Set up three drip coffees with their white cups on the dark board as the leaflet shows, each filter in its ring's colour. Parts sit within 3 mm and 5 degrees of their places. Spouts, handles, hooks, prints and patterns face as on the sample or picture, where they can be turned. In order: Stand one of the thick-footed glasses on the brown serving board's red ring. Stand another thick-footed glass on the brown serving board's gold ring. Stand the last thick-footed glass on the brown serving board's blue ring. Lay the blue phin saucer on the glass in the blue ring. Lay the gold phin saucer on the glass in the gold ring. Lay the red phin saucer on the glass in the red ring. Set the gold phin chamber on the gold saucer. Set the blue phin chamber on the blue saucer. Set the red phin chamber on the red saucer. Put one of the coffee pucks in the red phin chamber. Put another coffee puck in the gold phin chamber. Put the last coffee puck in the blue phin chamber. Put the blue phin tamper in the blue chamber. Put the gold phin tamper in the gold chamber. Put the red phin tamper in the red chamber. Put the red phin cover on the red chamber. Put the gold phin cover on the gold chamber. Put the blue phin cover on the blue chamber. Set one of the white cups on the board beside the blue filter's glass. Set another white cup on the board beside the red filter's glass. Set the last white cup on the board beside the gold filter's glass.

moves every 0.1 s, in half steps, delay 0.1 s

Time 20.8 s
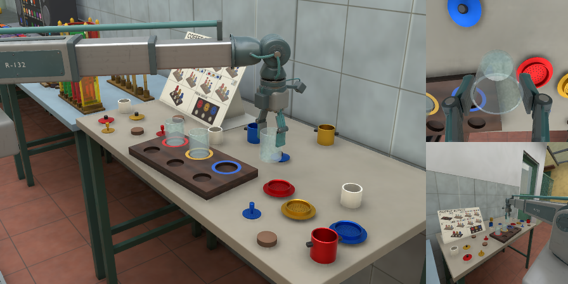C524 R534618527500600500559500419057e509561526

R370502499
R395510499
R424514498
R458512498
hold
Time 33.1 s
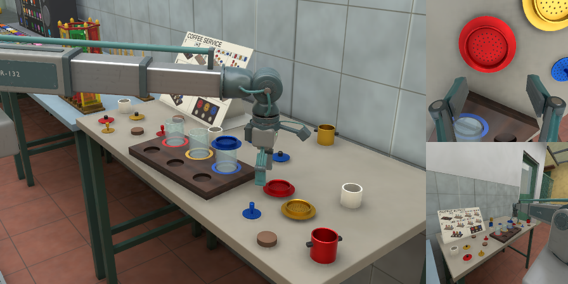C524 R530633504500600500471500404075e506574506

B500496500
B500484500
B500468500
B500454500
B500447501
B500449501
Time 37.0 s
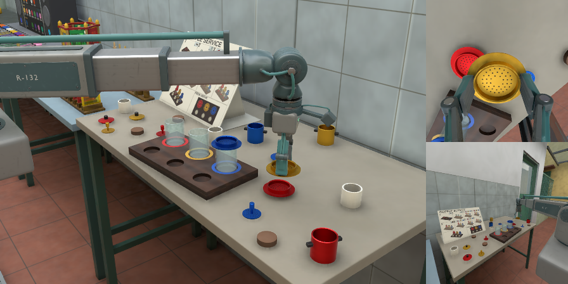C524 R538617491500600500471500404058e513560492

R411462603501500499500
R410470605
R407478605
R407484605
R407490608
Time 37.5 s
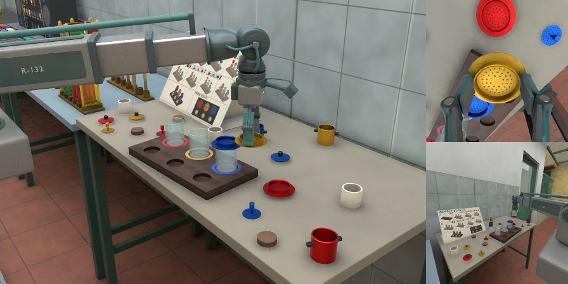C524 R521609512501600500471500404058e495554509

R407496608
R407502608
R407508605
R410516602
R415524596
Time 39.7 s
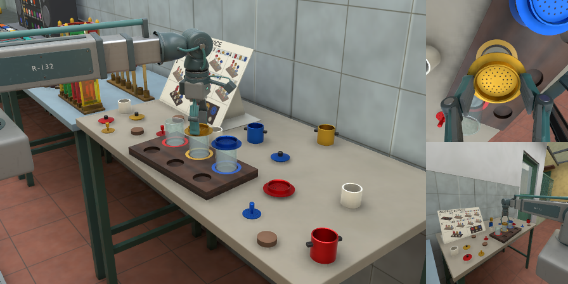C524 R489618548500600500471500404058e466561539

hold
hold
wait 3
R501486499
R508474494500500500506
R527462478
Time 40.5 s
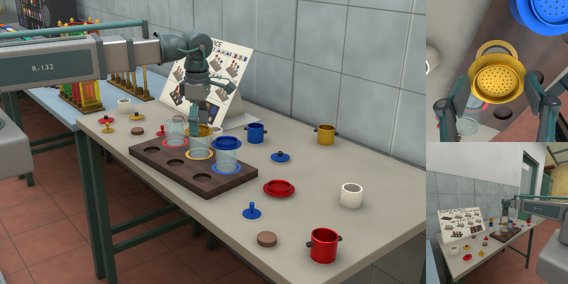C524 R489618548500600500471500404069e466562539

R550460457500498500500
R575466436
R592474422
R600486413500496500500
R605494409
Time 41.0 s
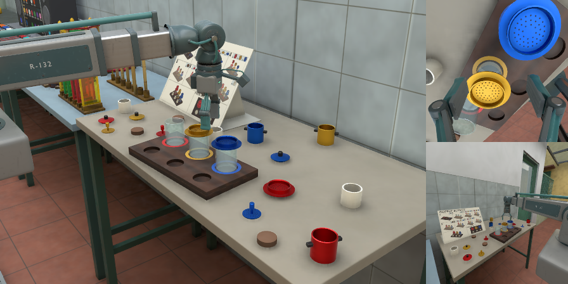C524 R497612541500600500472500404075e476556532

R605504409500496500500
R605512409
R603524411500496500500
R602534412
R599548415499496499500
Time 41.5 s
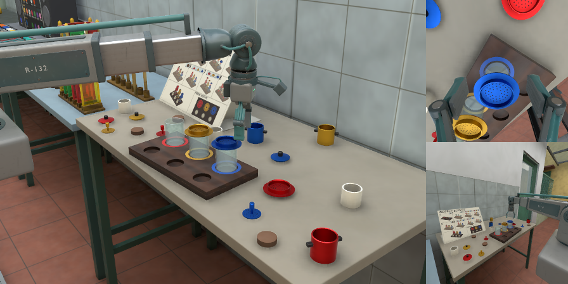C524 R520612522500600500474500403075e496557517

R592562422
R578582434499496499500
R560592447
R539586465
R521568481
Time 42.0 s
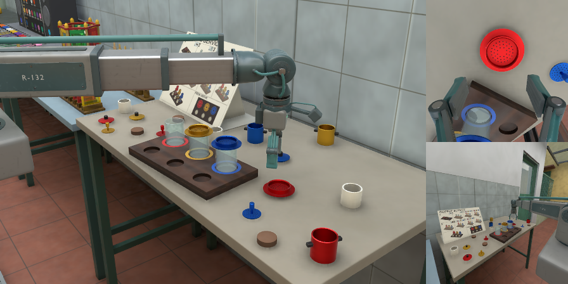C524 R538625506500600500477500403075e513568505

R507542493
hold
hold
hold
hold
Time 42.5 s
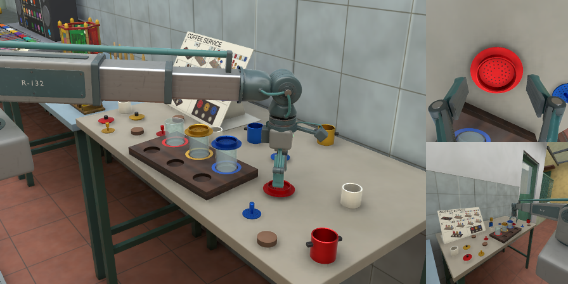C524 R540634504500600500477500403075e515575503

R500514500
R500528500
R500534500
R501530501500500500476
R501522501
hold
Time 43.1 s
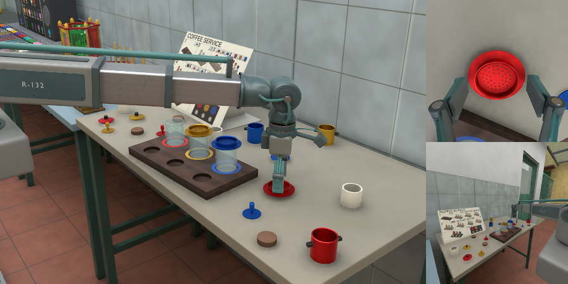C524 R540639504500600500477500403075e515579503

R500506500
hold
hold
hold
hold
R500486500500500500490
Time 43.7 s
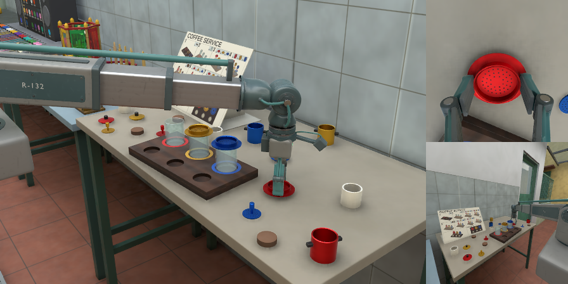C524 R540640504500600500477500403059e515581503

R500468500
R497436503
R492408509
R478388520500498500500
R464382535
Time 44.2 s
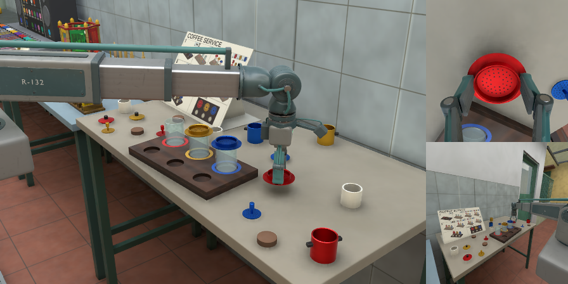C524 R540630505500600500477500403058e515574503

R446390550
R430404566500498500500
R416426578
R405444586500498500500
R401460591501498501500
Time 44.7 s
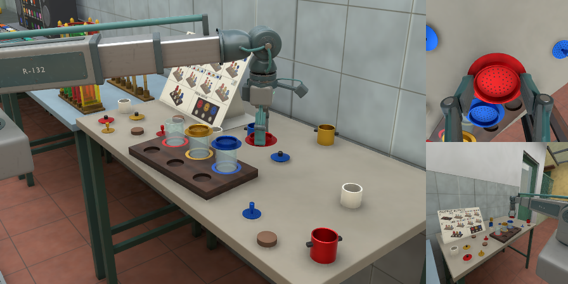C524 R529611515500600500479500402058e504556512

R398472594501496501500
R398480596
R396488597
R396494597501498499500
R396500597
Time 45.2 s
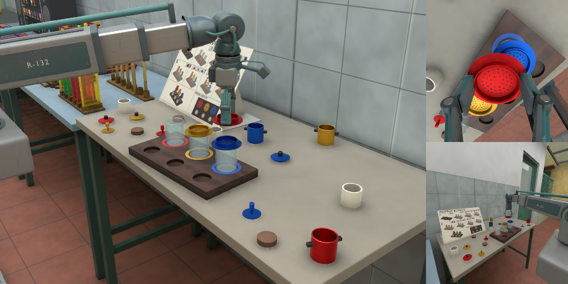C524 R507605536500600500480500402058e485551528

R396504597500498500500
R397508598501498501500
R398514596501496501500
R397518595
R400526592
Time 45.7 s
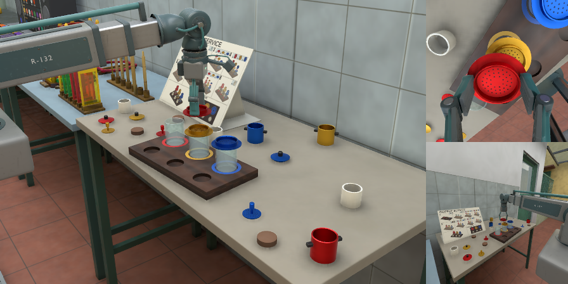C524 R486606555501600500482500402058e465551543

R407532585
R429536565
R453536543
R478526523
R490516510
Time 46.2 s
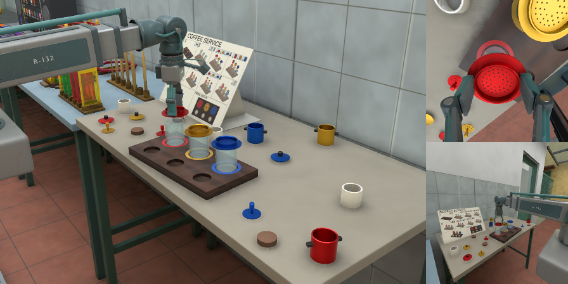C524 R472612569501600500483500402058e451557555

hold
hold
hold
R500508500
R500516500
R500520500
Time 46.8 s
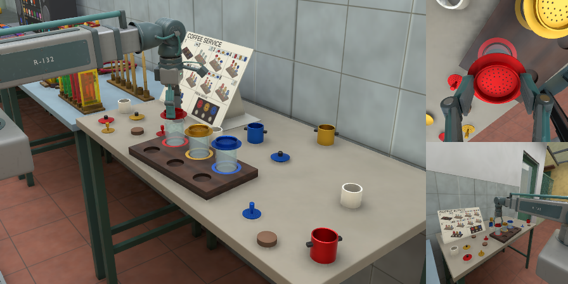C524 R471614570500600500483500402058e450558556

R500520500
R500518500
R500516500499498501511
R500512500
hold
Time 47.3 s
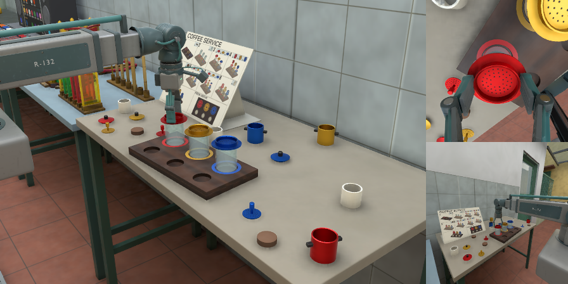C524 R471618570500600500483500402058e450562556

R500502500500500500500
hold
hold
R503486500
R510474501
R535466501
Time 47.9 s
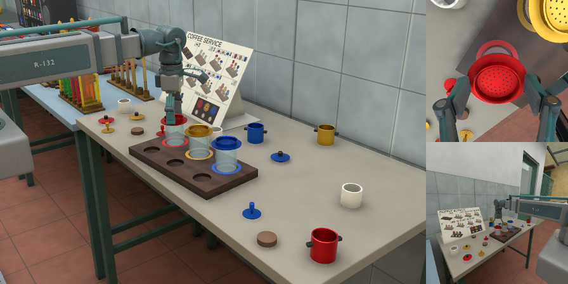C524 R471618570500600500483500401070e450562556

R567468503
R602478507500498500500
R625486509
R637496510500496500500
R643502510
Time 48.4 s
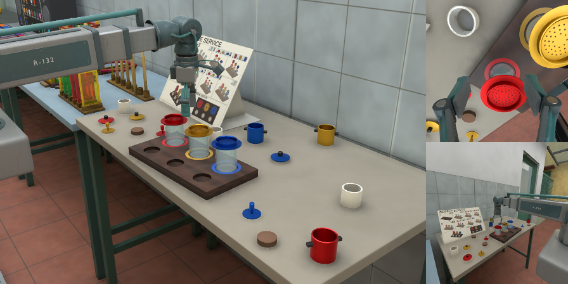C524 R484613571500600500484500401070e463557558

R644508509499496499500
R644510509499496499500
R644512509
R644512509501496499500
R644514509501496499500
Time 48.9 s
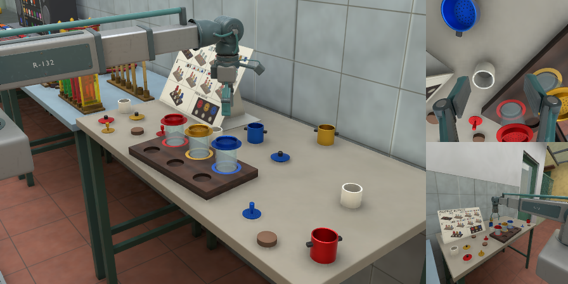C524 R510614573500600500486500401070e491558562

R644516509501496499500
R644516509500496500500
R643518510500496500500
R644518509
R643518510500496497500
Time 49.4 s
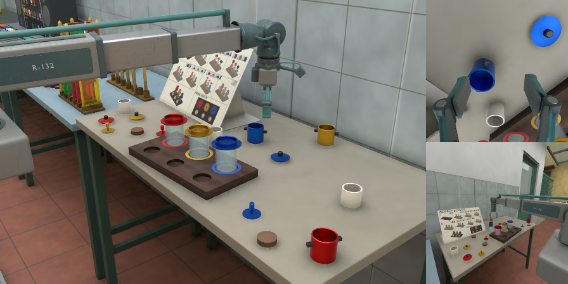C524 R542617574500600500489500401070e519561564

R643520510500496497500
R642520509
R639522509500496500500
R632524508
R606526505
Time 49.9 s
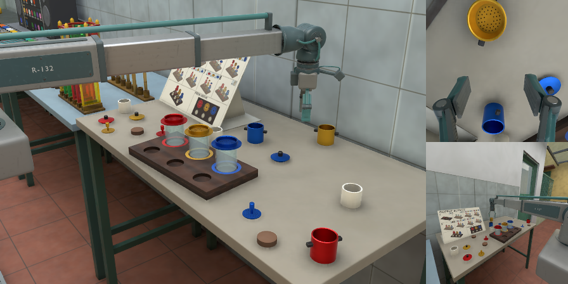C524 R570621576500600500491500400070e547564567

R576526504
R542518502
hold
hold
hold
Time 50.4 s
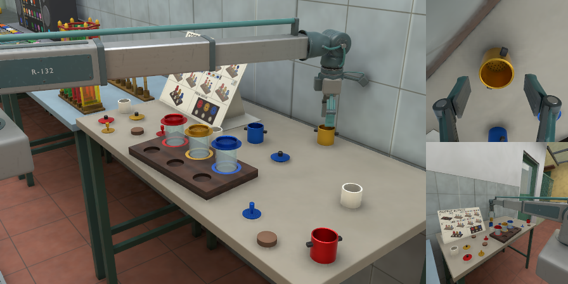C524 R586625577500600500492500400070e562568568

hold
R499516501
R499532501
R499548501
R500552500
R500544500
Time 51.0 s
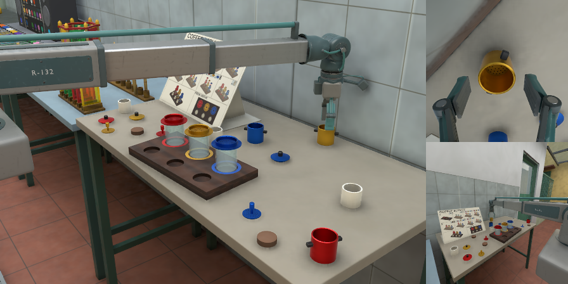C524 R586629577500600500492500400070e562571569

R500532500500500500475
R500518500
R500510500
hold
hold
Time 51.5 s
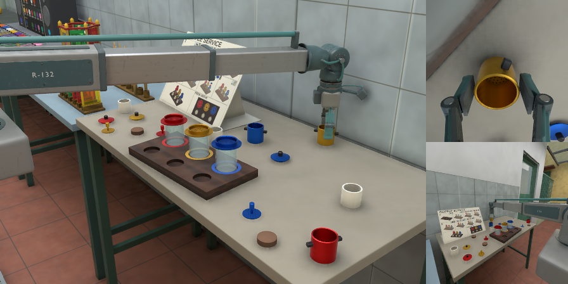C524 R586635577500600500492500400058e562577569

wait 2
R496492499500500500490
R484480496
R456468488500502500500
R425458477500506500500
R399454469500510500500
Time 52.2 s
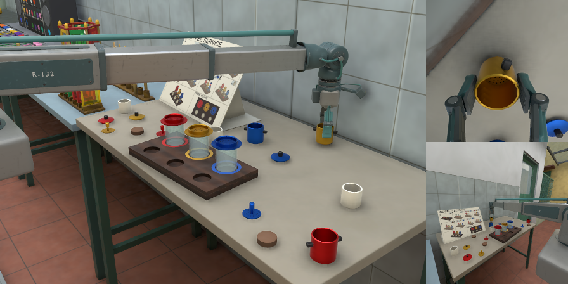C524 R583634577500600500492500400052e560575568

R382450464500512500500
R375448463500514500500
R372448460500516500500
R372448460500516500500
R372446460500518500500
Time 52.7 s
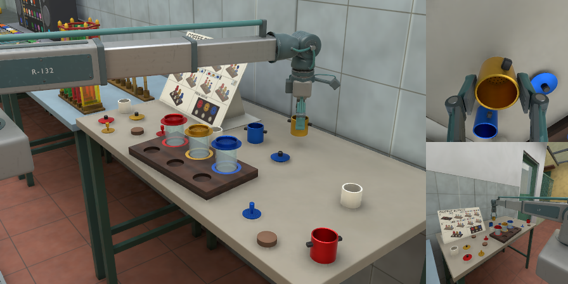C524 R561624570501600500484500401051e537567561

R371446461500518500500
R371446461499518501500
R372448460499518501500
R372450460499518501500
R371454461500518500500
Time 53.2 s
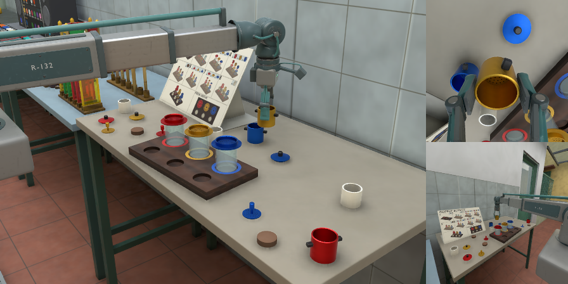C524 R535613562501600500472500404051e511557553

R369454460500516500500
R366460460500516500500
R366466460500516500500
R368478461500516503500
R375490463500514503500
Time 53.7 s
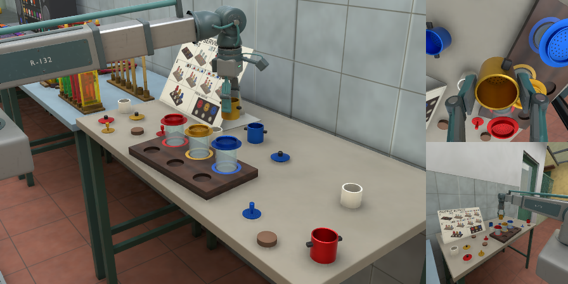C524 R509604554501600500461500408051e485550545

R400504471
R430516477500506500500
R462516488
hold
R496504499
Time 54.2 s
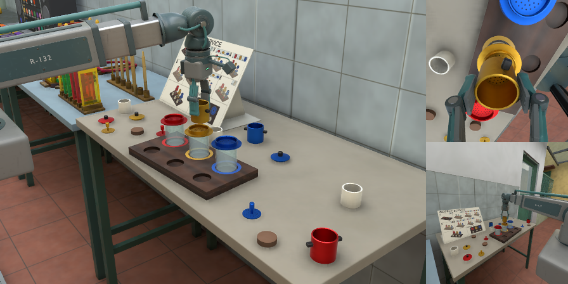C524 R490605549501600500455500411051e467551539

hold
hold
hold
R500514500
R500526500
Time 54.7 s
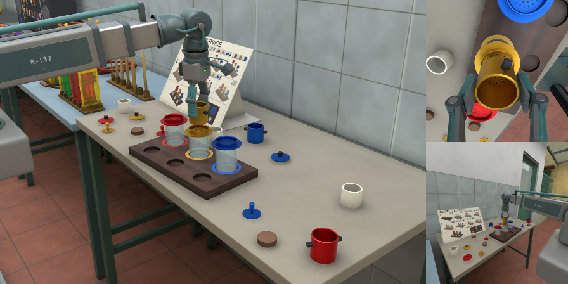C524 R489605548501600500454500411051e466551539

R500532500
R500530500
R497524500
R500520500500500500511
R500514500
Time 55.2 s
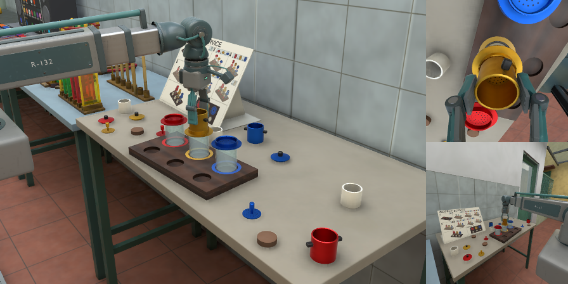C524 R489611548501600500454500411051e466556539

R500508500
hold
hold
hold
R500486500
R501468501
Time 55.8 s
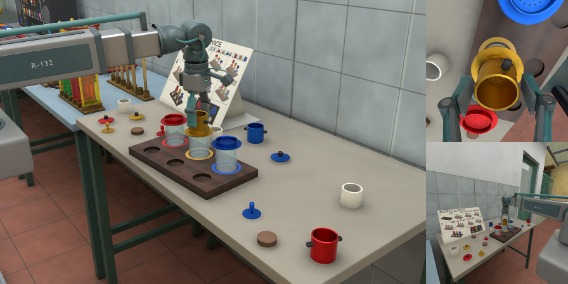C524 R489612548501600500454500411062e466557539

R507444507
R519430515500498500508
R544436535501492501500
R570458557501488501500
R592490575499482501500
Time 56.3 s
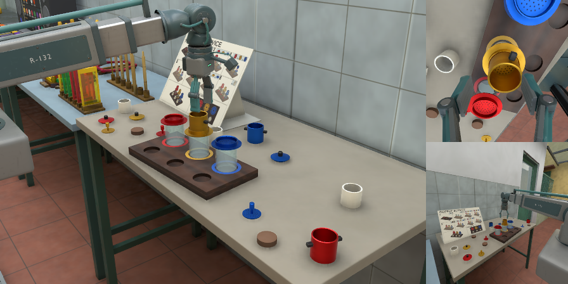C524 R493602551500600500456500410067e469549541

R605516584499480501500
R608538587500478500500
R606552586500478500500
R603562583500476500500
R599570582500476500500
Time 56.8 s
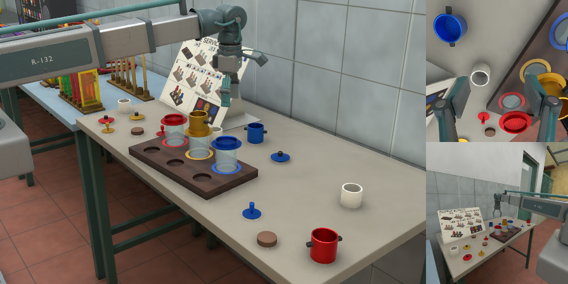C524 R512605566499600500468499405070e489550556

R595578578501478499500
R583584569501480499500
R562578551501486499500
R539564532500490500500
R519542515
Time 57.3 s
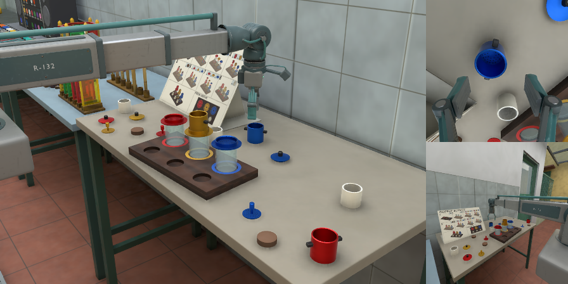C524 R531622582500600499483499401070e508563570

hold
hold
hold
hold
R500516500501500499500
R500532500
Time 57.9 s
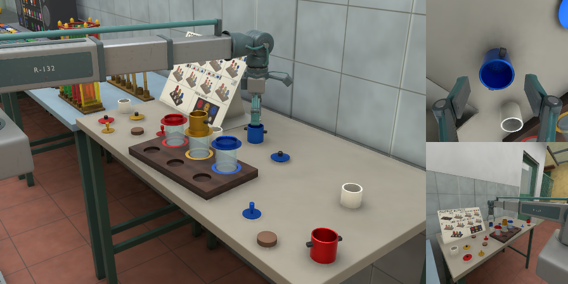C524 R532626583500600499484499401070e510568572

R500548500
R500552500
R500542500
R500532500500500500474
hold
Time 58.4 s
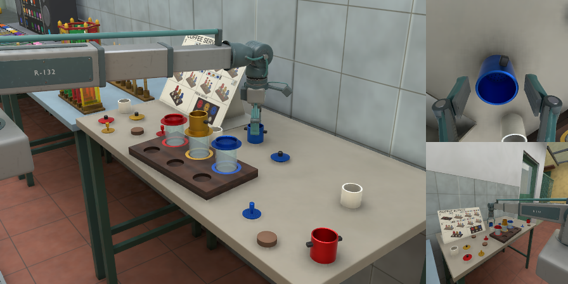C524 R532633583500600500484500401070e510575572

R500510500
R500504500
hold
hold
hold
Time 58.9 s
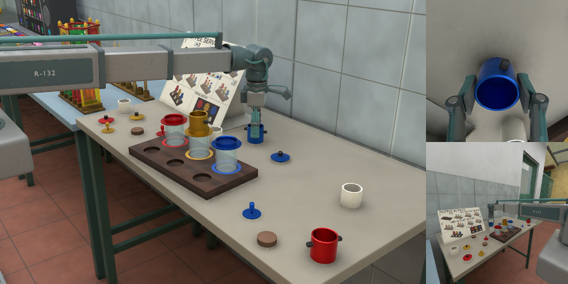C524 R532636583500600500484500401051e510577572

hold
R499486499500500500490
R497470494500502500490
R488444472500506500490
R478426448500510500500
R468418421501516499500
R460416403500520500500
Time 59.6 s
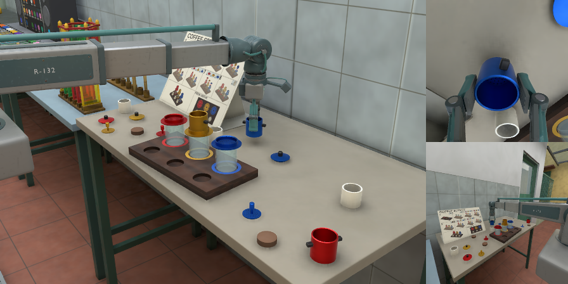C524 R531629580500600500482500402051e508571568

R454420392500524500500
R453424388500526500500
R450428385500526500500
R450432382500526500500
R448438381499526501500
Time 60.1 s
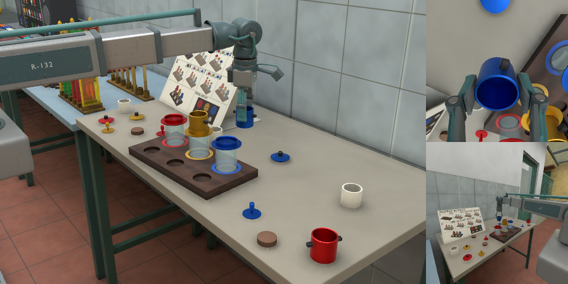C524 R522613559501600501467501406051e498557549

R448446378499526501500
R448462378499524501500
R450480385500520500500
R460502409500516500500
R473516438
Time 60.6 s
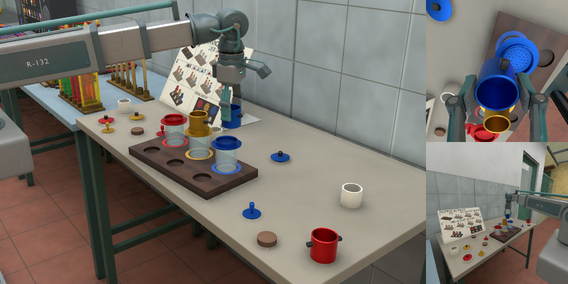C524 R511603532500600501450501413051e487549528

R487518468
hold
hold
R500500497
hold
hold
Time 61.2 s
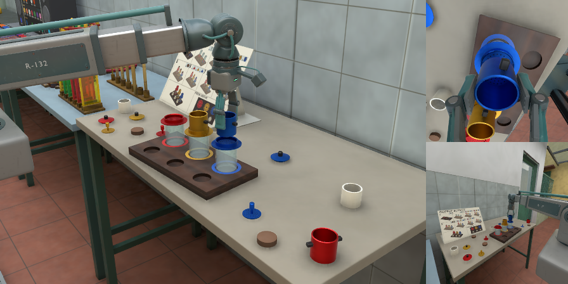C524 R508606527500600501447501415051e484551521

R500514500497502500500
R499528501
R499534501
R499530501
R500524500
